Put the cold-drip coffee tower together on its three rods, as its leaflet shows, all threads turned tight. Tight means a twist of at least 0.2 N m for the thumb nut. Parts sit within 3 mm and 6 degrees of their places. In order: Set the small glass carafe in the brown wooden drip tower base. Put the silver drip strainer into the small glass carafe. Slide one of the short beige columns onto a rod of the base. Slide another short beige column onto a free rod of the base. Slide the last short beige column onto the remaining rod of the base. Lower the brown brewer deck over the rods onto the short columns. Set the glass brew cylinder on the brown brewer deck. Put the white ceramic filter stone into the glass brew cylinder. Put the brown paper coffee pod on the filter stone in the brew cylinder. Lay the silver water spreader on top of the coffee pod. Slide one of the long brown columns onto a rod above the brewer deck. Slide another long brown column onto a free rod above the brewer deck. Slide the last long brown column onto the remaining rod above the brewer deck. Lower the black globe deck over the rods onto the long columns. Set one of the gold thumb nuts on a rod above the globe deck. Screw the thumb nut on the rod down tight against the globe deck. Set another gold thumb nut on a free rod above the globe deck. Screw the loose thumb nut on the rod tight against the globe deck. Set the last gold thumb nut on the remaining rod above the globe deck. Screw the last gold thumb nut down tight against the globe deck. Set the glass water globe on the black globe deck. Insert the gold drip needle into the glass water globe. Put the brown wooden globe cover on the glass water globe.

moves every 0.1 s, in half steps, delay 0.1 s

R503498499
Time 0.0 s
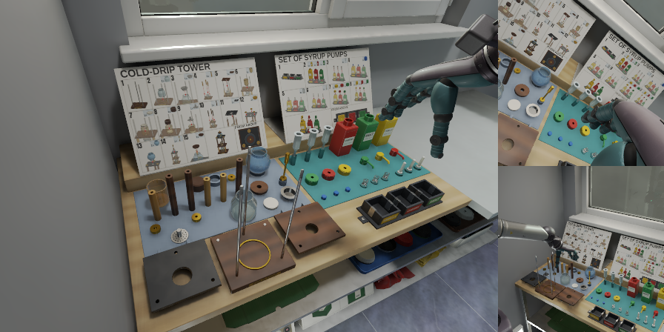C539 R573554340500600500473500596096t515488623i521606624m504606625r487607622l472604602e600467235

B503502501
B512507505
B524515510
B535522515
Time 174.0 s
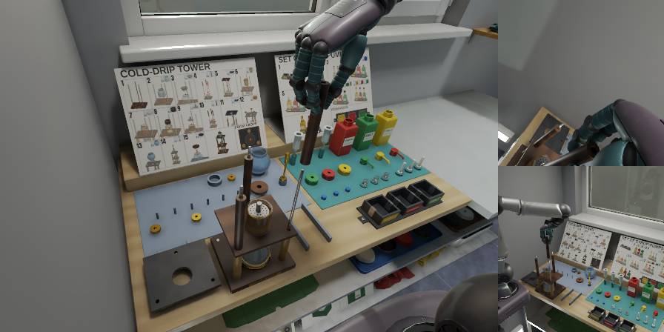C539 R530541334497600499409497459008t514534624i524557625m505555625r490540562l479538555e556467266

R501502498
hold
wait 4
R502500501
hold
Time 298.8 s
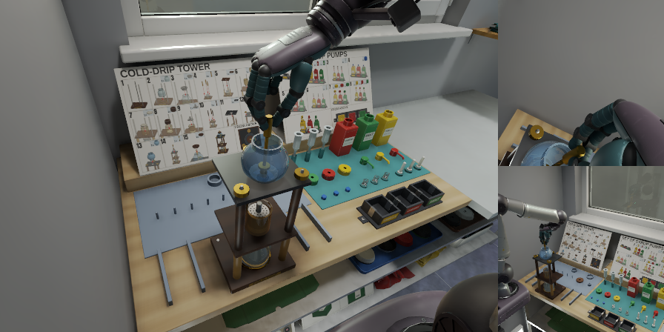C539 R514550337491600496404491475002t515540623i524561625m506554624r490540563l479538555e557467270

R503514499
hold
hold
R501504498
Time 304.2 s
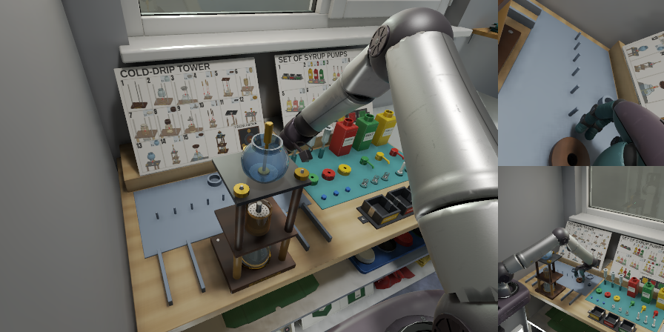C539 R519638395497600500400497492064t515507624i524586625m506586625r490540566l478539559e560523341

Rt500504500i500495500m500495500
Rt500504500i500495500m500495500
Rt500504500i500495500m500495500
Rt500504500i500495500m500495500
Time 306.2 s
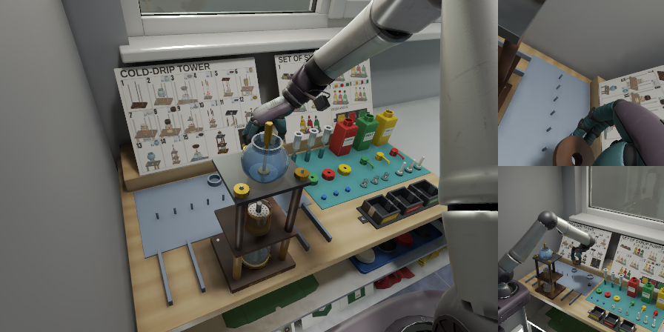C539 R518597388497600500401497487047t515514624i524576626m506576626r490541557l478541552e558497326

R494382439497494501500r500501499
R494386430499494502500
R495390424500494500500
R493394419500494500500r500502499
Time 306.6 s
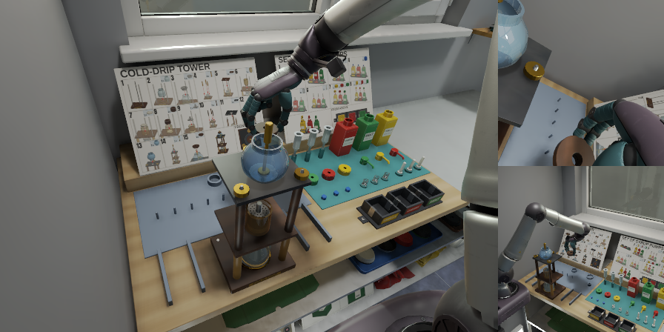C539 R517576377497600500401497483047t515514624i524576626m506576626r490542556l478541551e558484312

R493398414498494499500
R493402410497494501500
R492406407
R491408404500494500500
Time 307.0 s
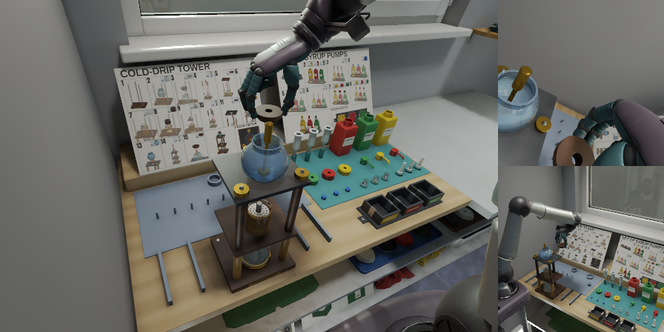C539 R516558362497600500402497480047t515514624i524576626m506576626r490543556l478541551e558474294

R492410403500494500500
R492416403498494499500
R493430405498496499500
R493466423498496499500
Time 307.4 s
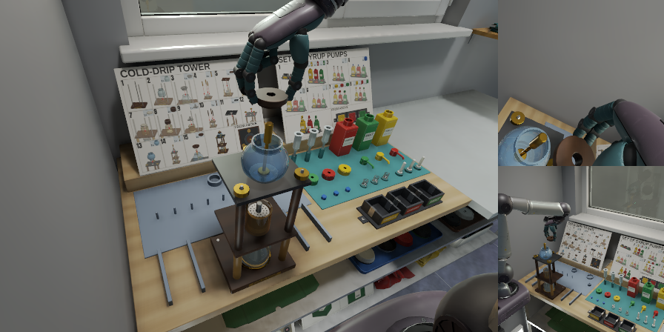C539 R514542345497600500403497477047t515514624i524576626m506576626r490543556l478541551e557468275

R496504445499496502500
R499528470
R502532487
hold
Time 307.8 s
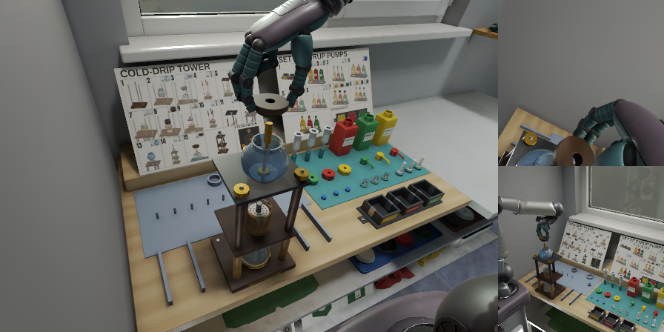C539 R512542336497600499403497475047t515514624i524576626m506576626r490543556l478541551e557467265

R503510499
hold
hold
hold
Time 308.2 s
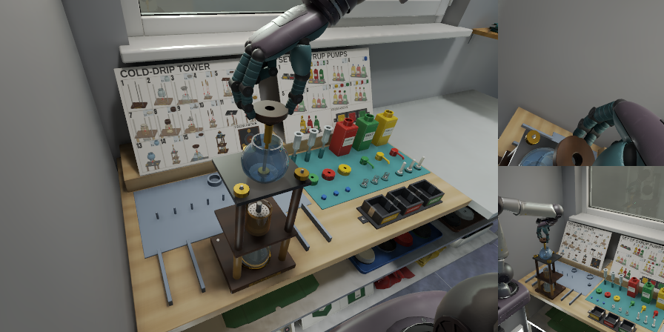C539 R513544336497600499403496475047t515514624i524576626m506576626r490543556l478541551e557467265

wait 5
R504506500503500499500
R506512501504500500500
R505516498
R504516500
R503522499
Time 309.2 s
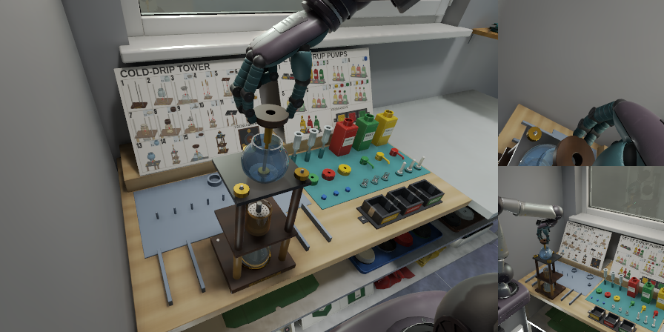C539 R513547336497600501403497475047t515514624i524576626m506576626r490543556l478541551e557467265

R503528499
R501534498
R501534498
R501532498
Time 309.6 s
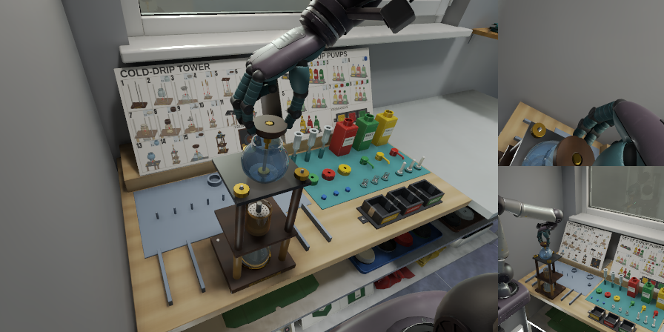C539 R513552336497600501403497475047t515514624i524576626m506576626r490543556l478541551e557467267

R503528499
R503520499
R503514499
R501508498
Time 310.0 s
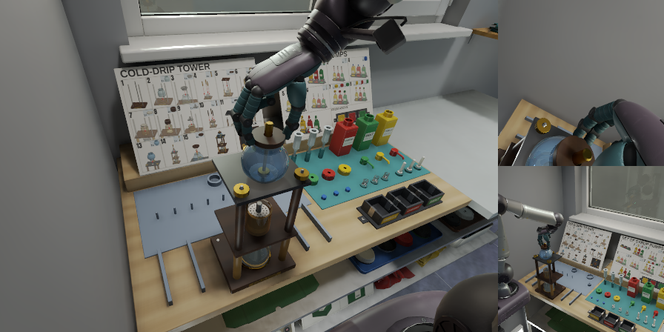C539 R513556336497600501403497475047t515514624i524576626m506576626r490543556l478541551e557467269

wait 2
Rt501512499i499494499m500494498
Rt500504500i500498500m500498500
Rt500499500i500501500m500501500
Rt500497500i500503500m500503500
Rt500496500i500505500m500505500
Rt500488500i500513500m500514500r500498504l500500503
